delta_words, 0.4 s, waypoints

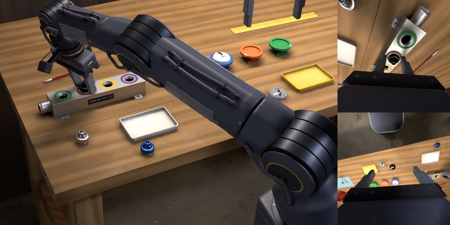R 240 586 1100, 0 100 0, -94 0 -33, 110. L -194 821 1160, 16 97 20, -78 0 63, 41. Camera 876, 1 61 79, 100 -2 0

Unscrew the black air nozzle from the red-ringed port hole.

R right 0 tipaway 0 L up 1 near 1 ccw 22 close 15
